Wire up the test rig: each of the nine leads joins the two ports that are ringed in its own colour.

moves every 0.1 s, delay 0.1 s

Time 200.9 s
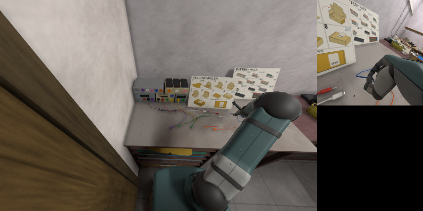C548 R653674378488594532593500536000t518538606i519550608m507545563e590564303

R476530495499497500500
R484521496
R492511498
R497504500
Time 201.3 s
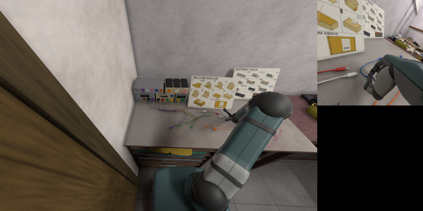C548 R643686376487594531592500540000t518538606i519550608m507545563e590567306

R499501501500500500500
hold
hold
R500500500t501507496i502493495
R500501500t500499499i500503498m500498503
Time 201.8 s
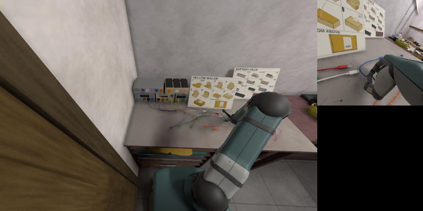C548 R642687376486594531592500540000t518538606i519550608m507545563e590567307

R500502500t499490501i498516500m500497506
R500503500t499484501i497521500m499499510
R500503500t499484502i497519501m499500508
R500502500t500491501i499510501m499501506
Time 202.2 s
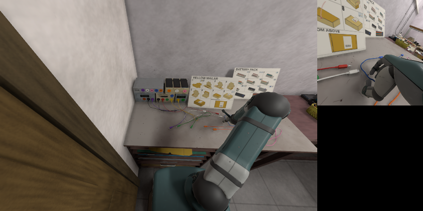C548 R642688376486594531592500540013t517527606i517567607m506543570e590568307

R500501500t500497500i500503500
R500501500m500500501
hold
R500499500
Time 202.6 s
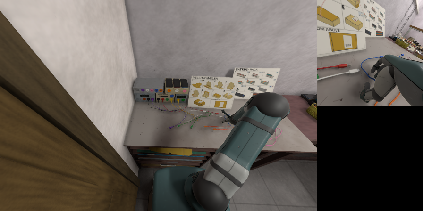C548 R642689376486594531592500540021t517522606i517572607m506544574e591568307

R500489500
R500477500
R500469500
R500469500
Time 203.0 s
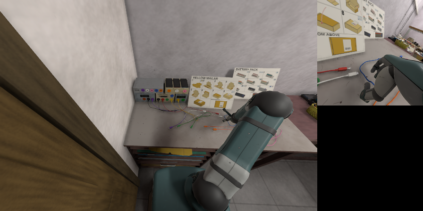C548 R642683376487594531592500540021t517522606i517572607m506543574e589566306

R500472500
R500478500
R500487500
hold
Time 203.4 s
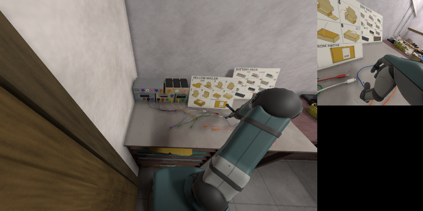C548 R643673376487594531592500540021t517522606i517572607m506543574e585559301

hold
hold
R498501503498496498500t500505500i500495500
R497503508496491495500
R494507515492483490500
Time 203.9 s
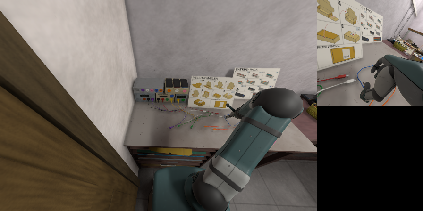C548 R642672376487595530591500542020t517522606i517572607m506543574e585559301

R492509519489476486500i500497500
R490511522487472484500
R489511524487470483500t500497500i500499500
R488512525487470482500t501502499i501495499m500500499
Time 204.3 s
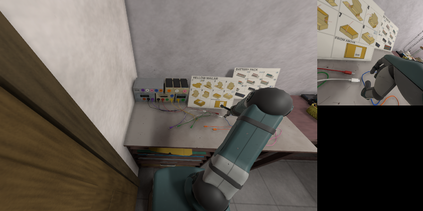C548 R640676383497599514573493568013t517527606i517567608m506543574e585562306

R487512524488470482500t500502500i500499500m500500501
R487511524489471482500t501504499i501496499m500500499
R489510522490473483500t500501501i500501501m500500501
R491509517492479487500
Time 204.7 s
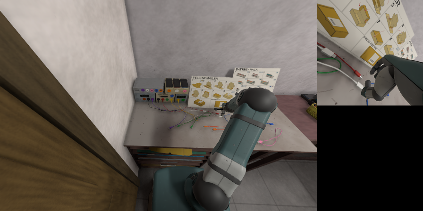C548 R636681392520598499537493593011t517528606i518564607m506543574e583568313

R494506511495486491500
R496502505498493495500
hold
hold
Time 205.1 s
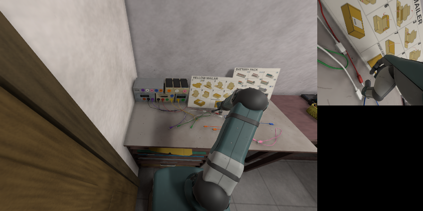C548 R634683397534594497515498599011t517529607i518565608m506543575e582571316

hold
R501509504499500501500
R502517506
R501523505
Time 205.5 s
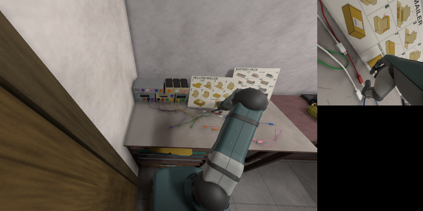C548 R634684397534594497515498599011t517529607i518565608m506543575e583572317

R500521502t500505500i500495500
R500514500
R501507500t500500499i500494500
Ri501494499
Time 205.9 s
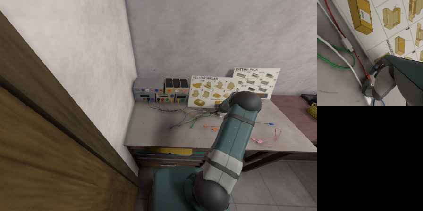C548 R635692398533594496514499599006t517532607i518562608m506543575e584578320

Ri501495500
Ri500495500
R501501499i500495500
Ri500495500
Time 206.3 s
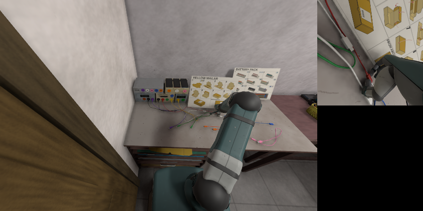C548 R635692399534594497515498599005t517529606i519556608m506543575e584578320

Ri500495500
Rt500503499i500498499
Rt501511496i502492494m500500497
R499500500t502518492i503486490
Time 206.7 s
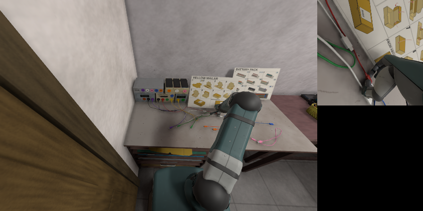C548 R635692398534594496515498599003t517529606i519552608m506543574e585578320

R497492500t503519490i504483488m500500497
R492484501500498499500t502519489i504481487m500500497
R476475503500494497500t502515491i503484489m500500497
R458472504499489496500t501510494i502487492m500500497
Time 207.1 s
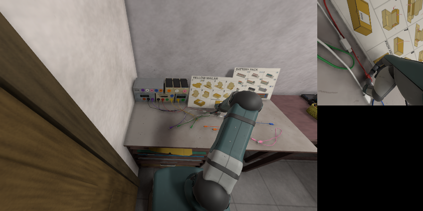C548 R634690398534594497514499599001t517533607i519554609m506543571e583575319

R444475506498486495500t501508495i502490494m500500497
R438482506498484495500t502509494i502488492m500500497
R435489506499483495500t502511493i502486491m500500497
R433492507499482495500t502513491i504484489m500500497
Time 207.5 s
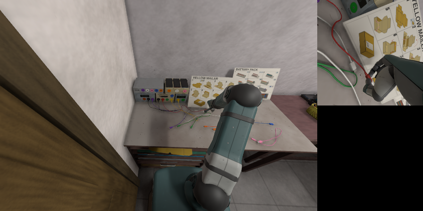C548 R614680400540592502495500600001t517533607i519554609m506543567e573565316

R432493507499482495500t502515490i504483488
R432493507499482495500t501517489i504481486m500501498
R432493507499482495500t502518488
R432492508499482496500m500501499
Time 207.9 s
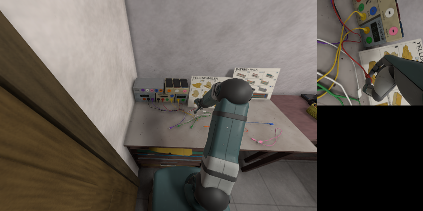C548 R588676403545588512470502595001t518533607i519554609m506544564e561560316

R432492508499483496500m500501499
R432491508499483497500
R433491508499484497500
R433490509498484497500
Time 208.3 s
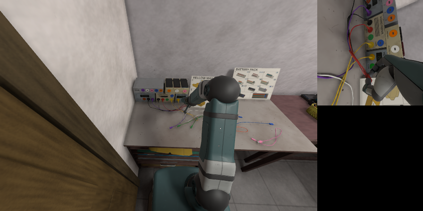C548 R564673406547586521450505587001t518533607i519554609m506545563e550557315

R433491509498484497500
R433492509498484497500
R433496507497484497500
R432499507496483496500
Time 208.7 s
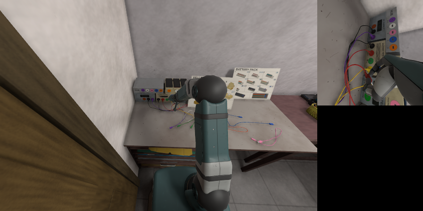C548 R535669411545584531430511571001t518533607i519554609m506545563e540557315

R431503506495482494500t501516489i504482486
R431506505495481493500i504481486
R432511503495480492500t500515490i503482487
R434514502495479491500t500517489i504481486
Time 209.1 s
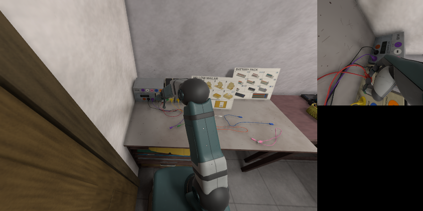C548 R508670414543583536416521550001t518533607i519554609m506545563e529562318

R434517503495479491500i504480485
R436519507495480491500
R441521514495482492500
R449522520496485493500
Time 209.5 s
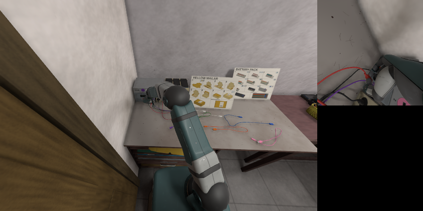C548 R482676416542580542409536523001t517534607i519554609m506545563e516574323

R466517522498490495500
R484511519
R496503512
R499501504
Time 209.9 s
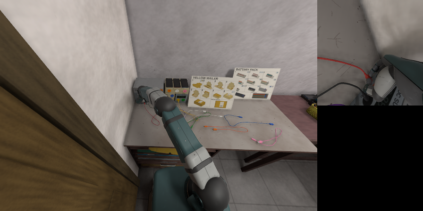C548 R467683424542579545410544507001t517534607i519554609m506545563e508594329

R499499501t502513491i504483487
Rt501509494i502486490m500500499
Rt501507495i502489492
hold
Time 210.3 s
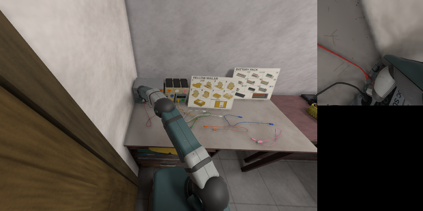C548 R467684426542579545410543508001t517534607i519554609m506545563e508596330

hold
R499500503
R499500506
R499501507
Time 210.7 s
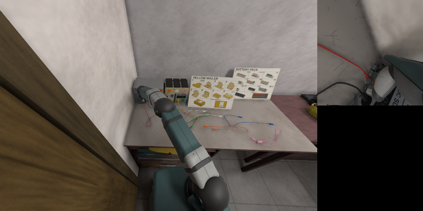C548 R467684426542579546410543508001t517534607i520554609m506545562e508596330

R499500507
R500499506
R500500505
R500500504
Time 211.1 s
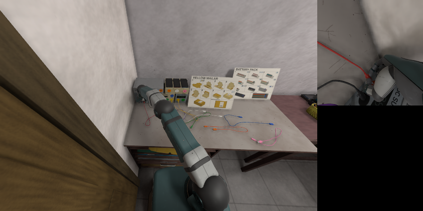C548 R466684429542579545410543508001t517534607i520554609m506545562e508600331

R500500504
R500499503
R499497502
R499496501
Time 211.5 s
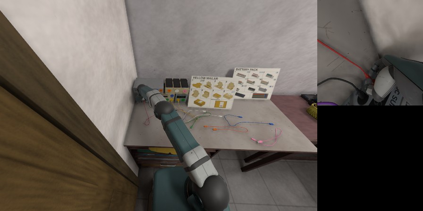C548 R466684430542579546410543508001t517534607i520554609m506545562e508603332

R499496501
hold
R500499501t502506496m500500501
hold
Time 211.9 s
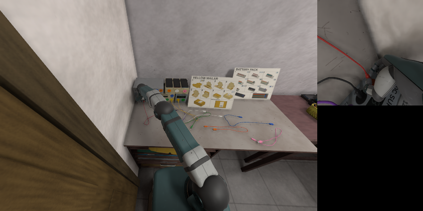C548 R466683431542579545410543508001t517534607i520554609m506545562e508603332

hold
hold
hold
hold
R500499502
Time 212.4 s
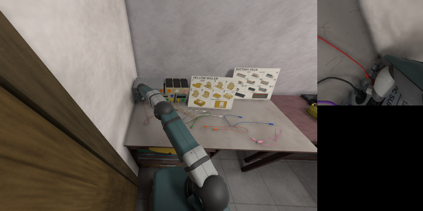C548 R466683431542579546410543508001t517534607i520554609m506545563e508603332

R500499504
R501500506t501507496i501488492
R501500506500501500500t501509495i501486491
R501499505t501511493i502485489
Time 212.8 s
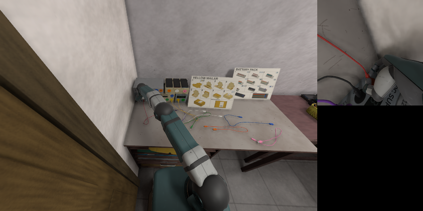C548 R466683432542579545410544508001t518534607i520554609m506545563e508606332

R501499506t501513492i503483488
R501499506t501515491i503481486
R502500506t501517490i504480485
hold
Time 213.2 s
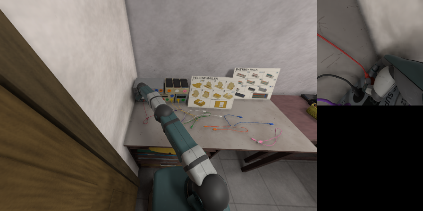C548 R466683434542579545410544508001t519533607i519554609m506545563e507611333

R501500503
hold
hold
Rt500513492i503484489
R501499502t500505498i501494497
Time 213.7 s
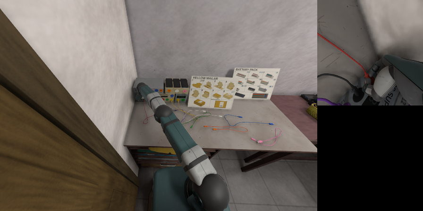C548 R466683434542578545410544508001t519533607i519554609m506545563e507612334

R501499501t500499500i500501500
R501499499t500496500i500503500
R501495494499501501500t500494500i499505500
R501489487497504501500t500499500i500501500
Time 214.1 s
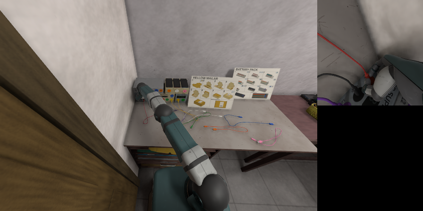C548 R466683434542579545410543508005t519531607i519556609m506545563e508610333

R507483478491512502500t499494500i499509499m500499502
R515479472486521503500t499497499i499511498m500499505
R524480473484527503500t499498499i499509498m500500506
R528482475483530502500i499503499m500500506
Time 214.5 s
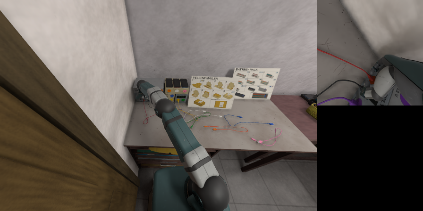C548 R470676424546585526412542521015t518526607i518566608m506544566e509598331

R529485479483532501500t499502500i499499500m500500506
R530487481484533500500t499501500m500499505
R531489482485533499500
R532490482486533498500
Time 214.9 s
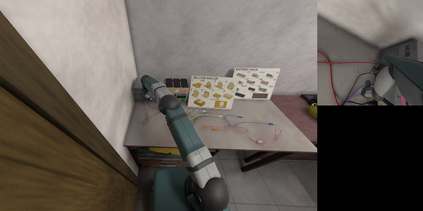C548 R482670414547587485426548547013t517527606i517567608m506544573e513592331

R531492483487533498500m500500501
R530494484487533497500
R530495484488533496500
R530496484488533495500
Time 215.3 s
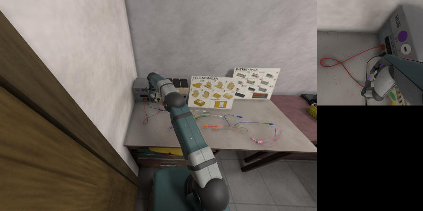C548 R494667406534580450455561566013t517527606i517567608m506543574e519589332

R530497484489533494500
R529499484490533494500
R529499485491533493500
R529500485491533492500
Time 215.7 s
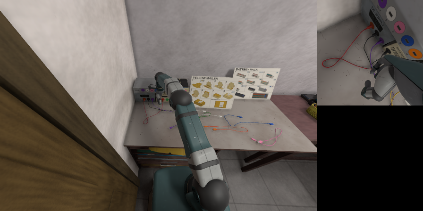C548 R505665398511569428493573568013t517527606i517567608m506543574e525586333

R529501485490533491500
R529502485491533490500
R528503485491533490500
R528504484491532489500
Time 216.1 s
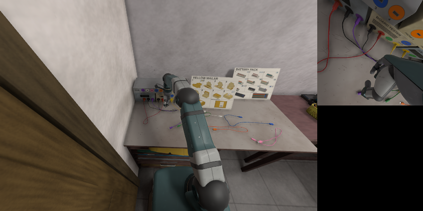C548 R516666392482559421532579552013t517527606i517567608m506543574e532583333

R529505484491532488500
R530506484490531488500
R530507484489531487500
R530508484489530486500
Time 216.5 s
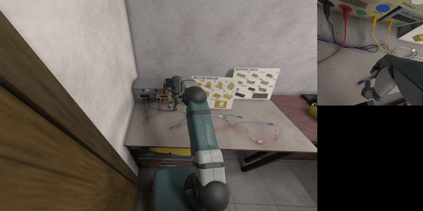C548 R528668385457554428562576520013t517527606i517567608m506543574e539581333

R530509483488530486500
R531509482488529485500
R532511483487528484500
R532511483486528484500
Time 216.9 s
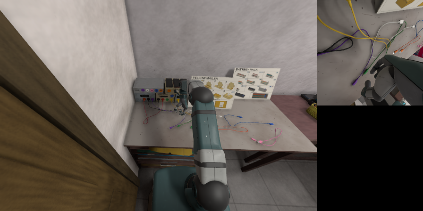C548 R541671379440554441576561478013t517527606i517567608m506543574e547582334

R532512483485527483500
R533512483485526483500
R534513483484526483500
R534513482483525482500
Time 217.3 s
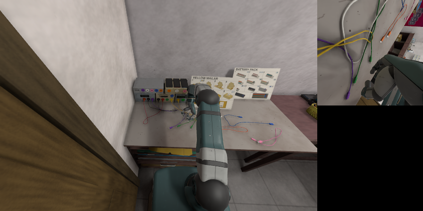C548 R553676373433557453573539443013t517527606i517567608m506543574e556587335

R533514483483523483500
R531513485483521484500
R523510489487515488500
R515507493491510492500
